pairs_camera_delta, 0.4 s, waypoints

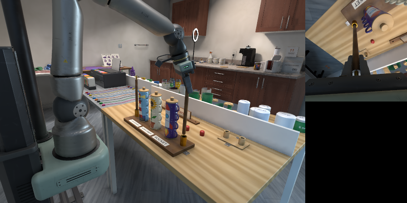R 151 -50 706, 32 89 33, -11 -31 94, 15. Base. Camera 455, 1 -95 -31

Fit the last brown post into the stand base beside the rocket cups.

position x=-7 y=+15 z=+4 rotation rx=+0.0 ry=+0.1 rz=-0.1 grip=-15 | base forward=+0 left=+0 turn_left=+0.0
